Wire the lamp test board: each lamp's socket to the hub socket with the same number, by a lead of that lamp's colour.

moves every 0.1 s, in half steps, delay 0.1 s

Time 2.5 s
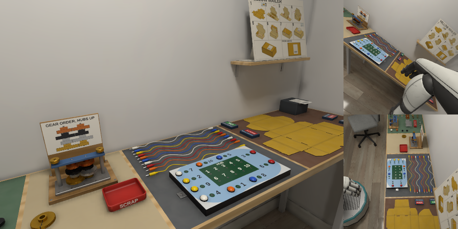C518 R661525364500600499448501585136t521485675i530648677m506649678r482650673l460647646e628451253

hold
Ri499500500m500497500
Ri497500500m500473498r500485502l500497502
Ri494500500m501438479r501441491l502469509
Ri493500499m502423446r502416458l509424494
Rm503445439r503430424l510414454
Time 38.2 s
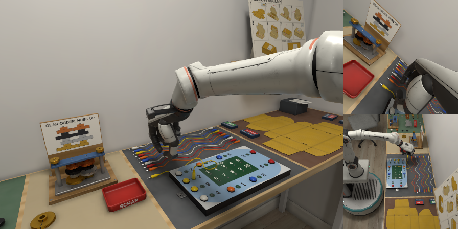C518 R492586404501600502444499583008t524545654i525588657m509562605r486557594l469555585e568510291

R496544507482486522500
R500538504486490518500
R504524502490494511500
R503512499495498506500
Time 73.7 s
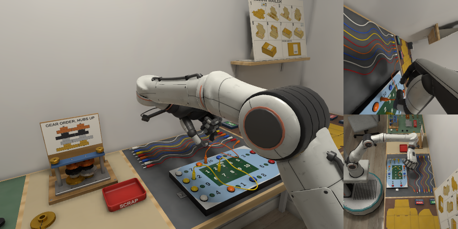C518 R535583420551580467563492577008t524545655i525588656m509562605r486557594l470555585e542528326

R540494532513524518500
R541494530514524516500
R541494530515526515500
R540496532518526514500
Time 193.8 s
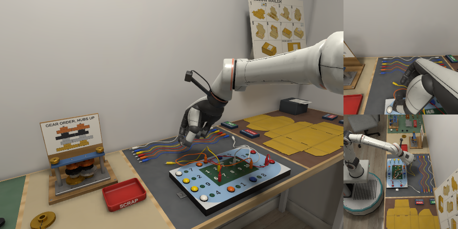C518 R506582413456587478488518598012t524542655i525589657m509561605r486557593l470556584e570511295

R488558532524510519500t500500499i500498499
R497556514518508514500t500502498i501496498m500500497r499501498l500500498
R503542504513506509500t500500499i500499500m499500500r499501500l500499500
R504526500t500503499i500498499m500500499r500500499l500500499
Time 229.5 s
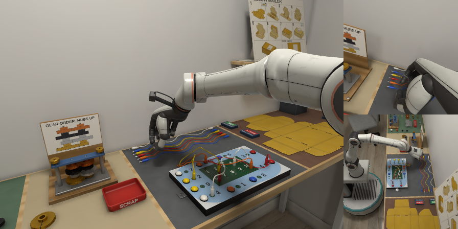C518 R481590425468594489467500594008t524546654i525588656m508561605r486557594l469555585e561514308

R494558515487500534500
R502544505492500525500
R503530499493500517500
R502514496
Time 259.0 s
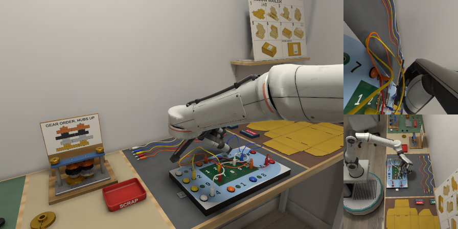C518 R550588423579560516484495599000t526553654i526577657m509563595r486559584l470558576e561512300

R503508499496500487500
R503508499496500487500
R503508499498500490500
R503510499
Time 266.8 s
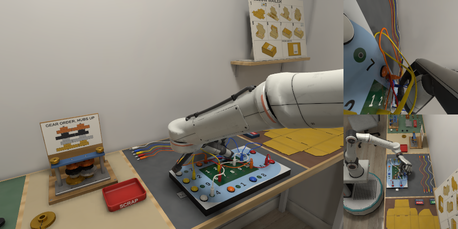C518 R551593423580557520484488598000t524554653i526579655m509561594r486560583l469557575e561512300

R495496497i499506501m500500505
R484488496i499501500m500500503r500500503l500500502
R476470494499500502500m500500503r500500502
R474448493498500504500t500498500i500501500m500500503l500500503
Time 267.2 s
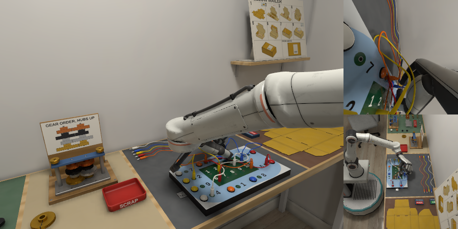C518 R549591422580556520484488598005t525547654i525586657m509561602r486557592l469556581e561512300

R482430495496496512500i500502500m500501503
R492426498495494522500l501500502
R488432501493494530500
R473442504491492536500
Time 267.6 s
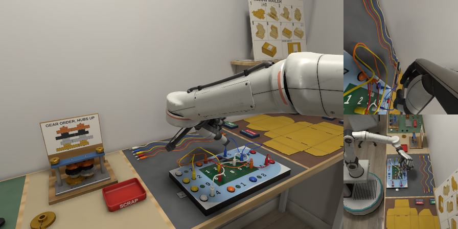C518 R545577422572566520483489598008t524546654i525588657m509562606r486557594l470556584e564511295

R455460508490492537500
R441474510491492536500
R435484513491492536500
R433486512490492537500
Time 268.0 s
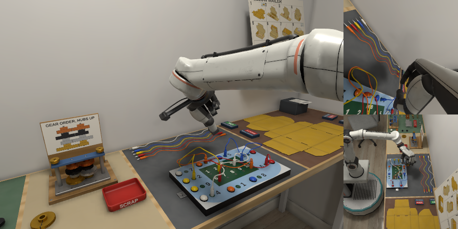C518 R533571424551584518479492597008t525546654i525588657m509562606r486557594l470556584e566511293

R433492512490492537500
R433498512490492537500
R435506513490492537500
R435514513488494537500
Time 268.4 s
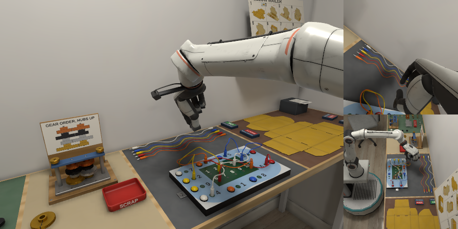C518 R516570426526596513475494597008t525546654i525588657m509562606r486557594l470556584e564511297

R433524512488494537500
R435532513488494537500
R435540513488494537500
R433548512487494538500
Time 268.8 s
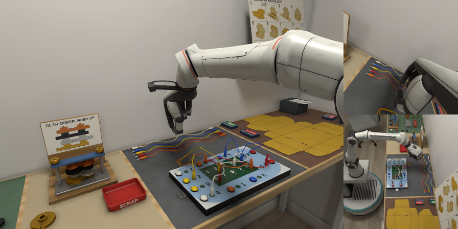C518 R499576429500600504472496596008t525546654i525588657m509562606r486557594l470556584e562513304

R434554511487496538500
R435556512488496537500
R440558512486494536500
R450560510485496537500
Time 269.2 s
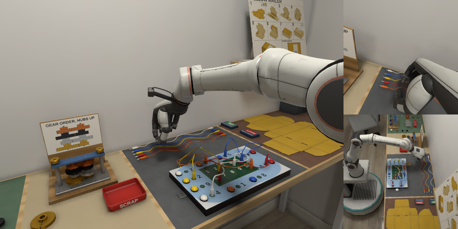C518 R483587431474596493468498595008t525546654i525588657m509562606r486557594l470556584e559516312

R468560506486496536500
R487556503487498534500
R499542502489500526500
R504530500493500517500
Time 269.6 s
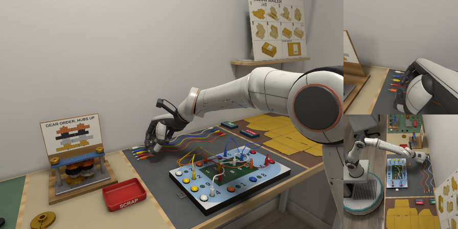C518 R475598432452586483466500594008t525546654i525588657m509562606r486557594l470556584e558520320

hold
R504504497
hold
hold
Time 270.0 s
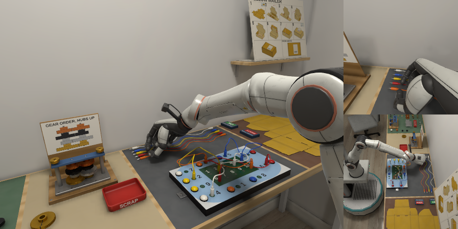C518 R475601432448583481466500594008t525546654i525588657m509562606r486557594l470556584e558520322

hold
R493500492507500504500
R485504485512500506500
R480508478519502507500
R480514478519504507500
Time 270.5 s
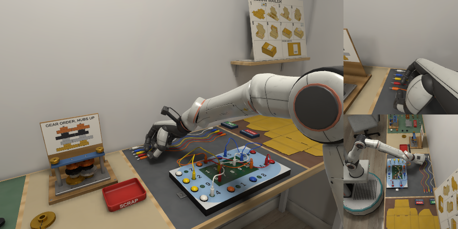C518 R473601431446583485466495594008t525546654i525588657m509562606r486557594l470556584e558519320

R490518481
R503518486496500498500
R510510485487500495500
R514506482483500493500t499498501
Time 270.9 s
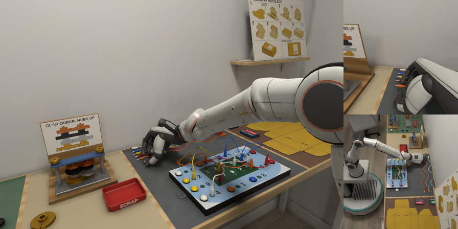C518 R471605428444582491467487594007t525547654i525588657m509562606r486557594l470556584e558518317

R513506484485500494500
R509504487487500495500t498497502
R506504492t498497502
hold
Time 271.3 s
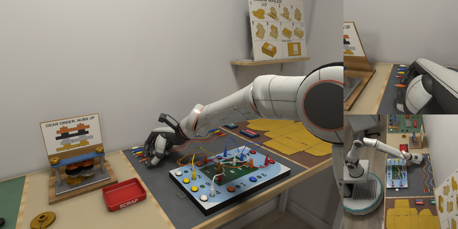C518 R473605425447583483468499595007t525546654i525588657m509562606r486557594l470556585e559518317

Rt498497501r500501500
Rt499501501i500497500
Rt499504500i500495500
hold
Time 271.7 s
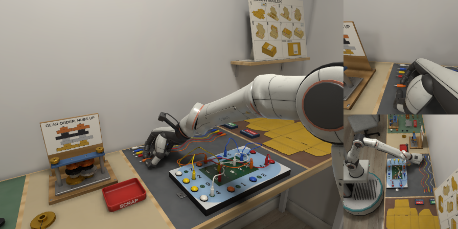C518 R473605424447583482467500595007t525546654i525588657m509562606r486557594l470556585e559518317

Rt499504500i500495500
Ri500495500
Rt499502500i500495500
Rt499503500i500495500
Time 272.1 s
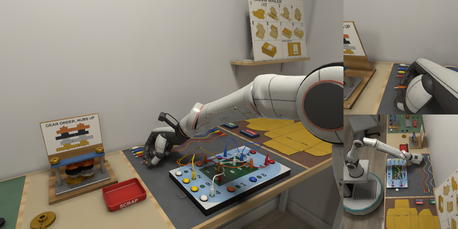C518 R473605424447583482467500594001t525550654i526582657m509562606r486557594l470556585e559518317

Rt499503500i501495500
Rt499499500i500499499
Rt500502499i501497498m500500499r500500499l500500499
Rt500505498i501495497m500499495r500500496l500500496
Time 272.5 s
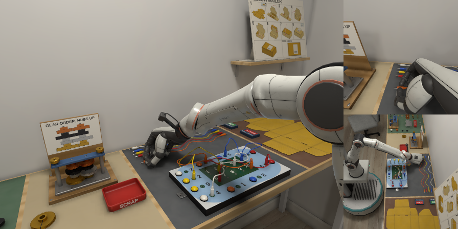C518 R473605424447583482467500594000t525551655i526578657m509562606r486557594l470556585e559518317

Rt500507498i501493497l501500496
Rt500506498m500500495r500500496l501501496
Rm500500495r500500496l501501496
Rr500500496
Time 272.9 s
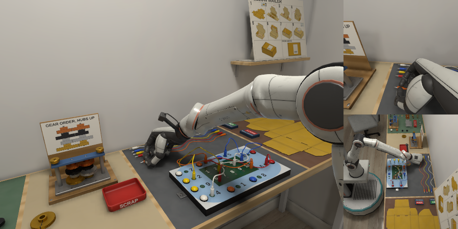C518 R473605424447583482467500594000t525552654i526577656m509561601r486557590l470556581e559518317

Rm500500496r500501496l500501497
Rm500500496r500501496l500501497
hold
Rm500500496r499501496l500501497
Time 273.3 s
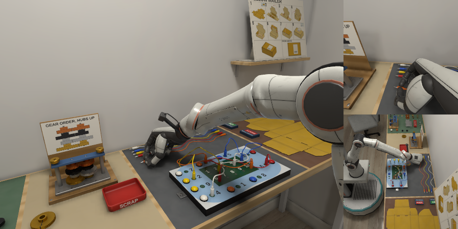C518 R473605424447583482467500594000t526552654i526576656m510562595r486558585l470558576e559518317

hold
R500500496501500498500m500501497r500501497l500501498
R500496496502500492500m500502498r500502498l500501498
R501484494506500485500
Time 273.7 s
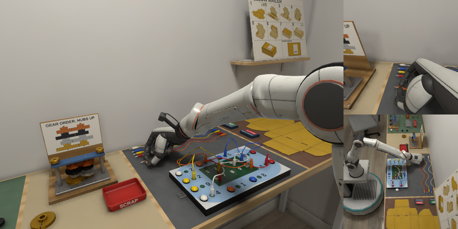C518 R473605424448583482467500594000t526552654i526576656m510562591r486559581l469559573e559518317

R505468491509502478500
R519452481511504474500i501495498m500501499r499501499
R538446466511504474500
R553442451511504474500
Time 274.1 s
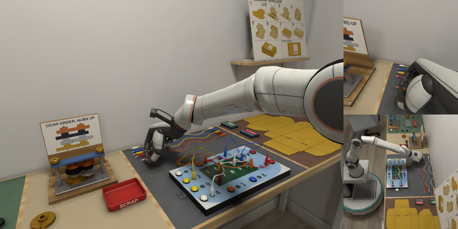C518 R476600422460591487469500595000t525552654i526576656m510564589r486560580l469560572e559516311

R561444444508502475500
R564446441507502477500
R565448439507502479500
R563448438505502478500
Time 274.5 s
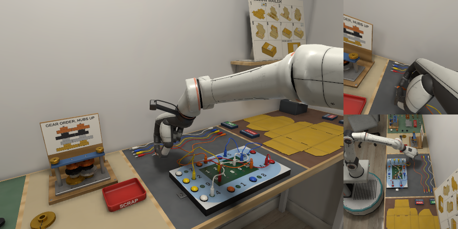C518 R489589411476597496471497596000t525552654i526576657m510564589r485561579l469560572e567511294

R565446439505502478500
R565446439506502476500
R566446437504502475500
R565448439503502477500
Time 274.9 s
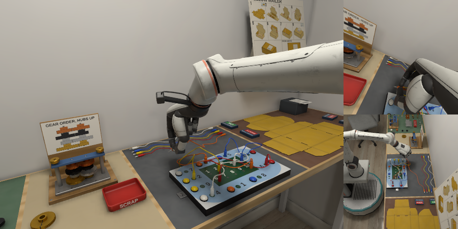C518 R503578399491600502473496596000t525552654i526576657m510564589r485561579l469560572e575510278

R564450441503504477500
R566454442505504473500
R569460446507504470500
R565478457506504467500
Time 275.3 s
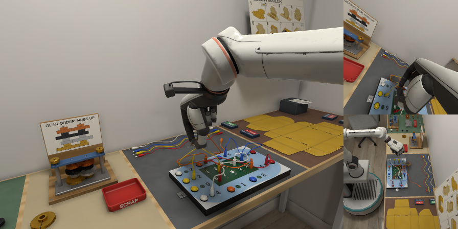C518 R518567386508599507475495597000t525552654i526576657m510564589r485561579l469560572e584512266

R557500473507506465500
R552518486506506463500
R547526495507506461500
R544530498508506463500
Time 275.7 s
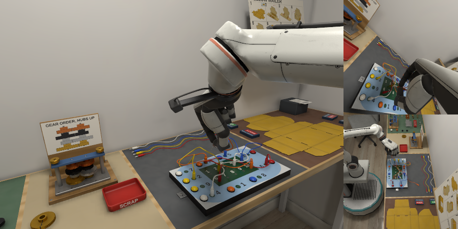C518 R532565380532594513477494597000t525552654i526576657m510564589r485561579l469560572e591514262

R544532498508506463500
R544534498508506463500
R539542498508508463500
R530550500507508465500
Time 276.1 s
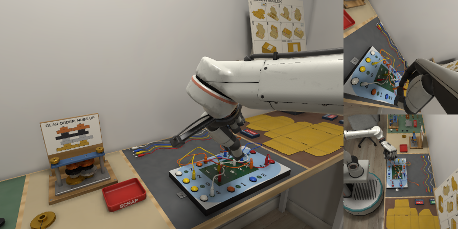C518 R543571379556581517480493598000t525552654i526576657m510564589r485561579l469560572e591513264

R518558500505506469500
R509560500505504473500
R503558499504504479500
R500546500501504485500
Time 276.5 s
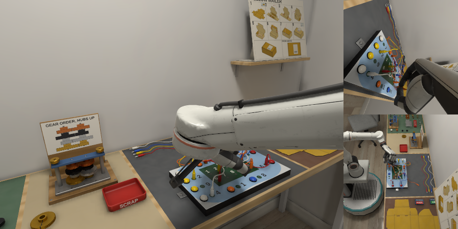C518 R548582379573566518483492598000t525552654i526576657m510564589r485561579l469560572e586511271

R500530500501502489500
R503516499
hold
R502500501500500500500t500505498
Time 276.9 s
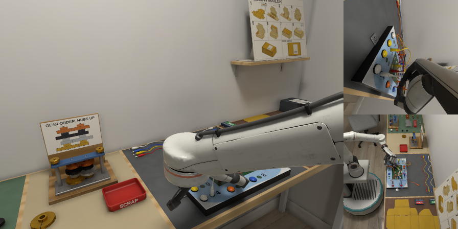C518 R549589379579559518484492598000t525552654i526576657m510564589r485561579l469560572e581510276

Rt499503499i500497499m500499501r500500501l501499501
Ri500498499m500499503r500500502l501499502
Rt500502499m500499504r500499503l501498503
Rm499499504r500499503l501499503
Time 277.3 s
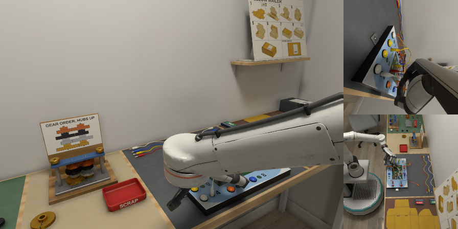C518 R549589379579559518484492598000t525552655i526576657m510563590r485560580l469559573e581510276

hold
hold
R501504498500500496500
R499508497499500493500
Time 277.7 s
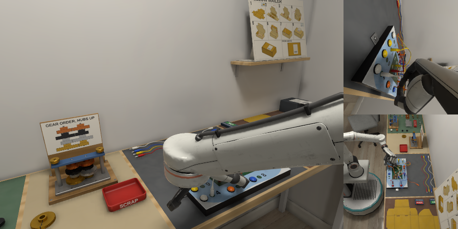C518 R549589379579559518484492598000t525552655i526576657m509562593r486559584l469558576e581510276

R498510499500500491500
R498510499502500492500
R498512499
R500510500t500503499i501497499m500500501r500500501l501500501
